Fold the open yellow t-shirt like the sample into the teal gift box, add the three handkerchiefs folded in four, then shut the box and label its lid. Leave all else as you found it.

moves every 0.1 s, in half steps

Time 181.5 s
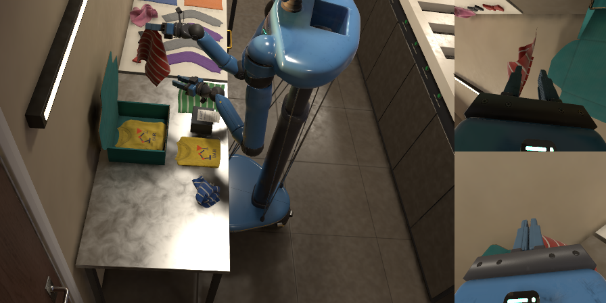C551 R446805662401509513516559579006e565851655 L483858632416519550449499414035e574853535

R521496507496484499500 L498500484493520493500
R519496507496484501500 L496498486493520493500
R519496507494484501500 L496498486495520493500
R519496507494484501500 L496500488495520493500
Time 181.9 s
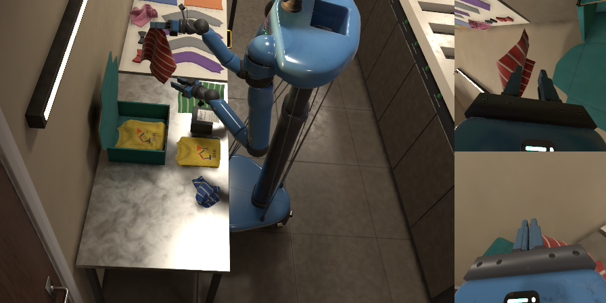C551 R451804663400509500506562578006e568852658 L482858629425526561436498423035e580852535

R521496507494484501500 L497500492493522493500
R521496507494484499500 L497500494493522493500
R521496505496484499500 L497498496493520493500
R521496505496484501500 L496498499493520491500
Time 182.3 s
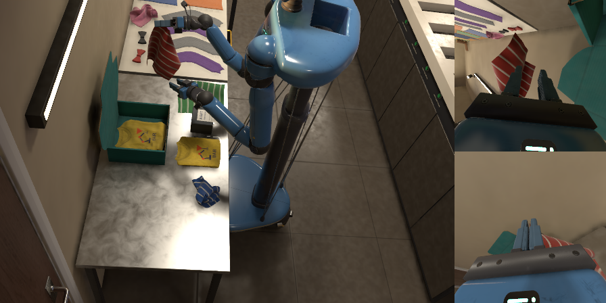C551 R455803665401509488497566575006e570852660 L481858627437533571425498434035e581852539

R521498505494484501500 L496498501495522493500
R521496505494484499500 L496496503499522496500
R521496503496484499500 L494496503504520499500
R521496503496486499500 L493496505509520503500
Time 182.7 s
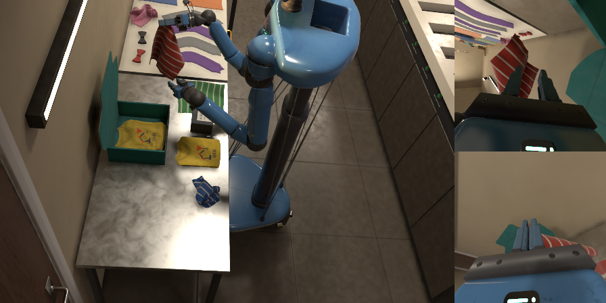C551 R460802666403509476488568572006e572853662 L480857628451535580415501447035e578853544

R521496503493486497500 L493494505509520503500
R521496503493486497500 L491492507509520503500
R521496505495486497500 L491492507509520503500
R521498503496484499500 L491492509510520502500
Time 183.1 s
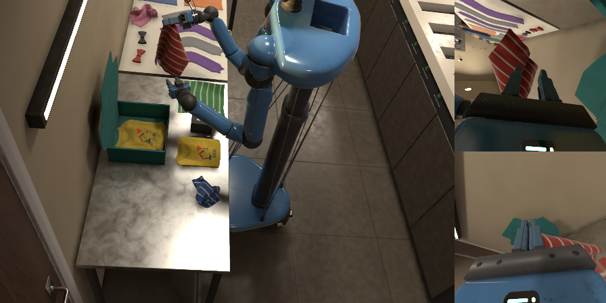C551 R465802666407509465482572567006e572852664 L478856629463528589408502461035e573854548

R521498503496484499500 L491494509510520502500
R521496503495486497500 L489492510509520503500
R521494503495486497500 L490490512509520505500
R521496503494486499500 L490492514509520505500
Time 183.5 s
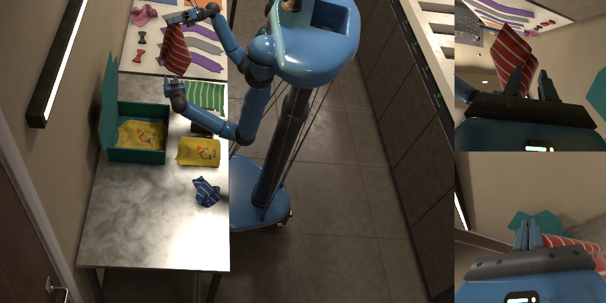C551 R469801667411510455476574562006e571852667 L476854632477520595403501476035e565855551

R521496503494486499500 L488492514509520503500
R522498501495486497500 L488490516510520502500
R522496501495486497500 L489490518510520502500
R516498501496488499500 L490492516507516503500
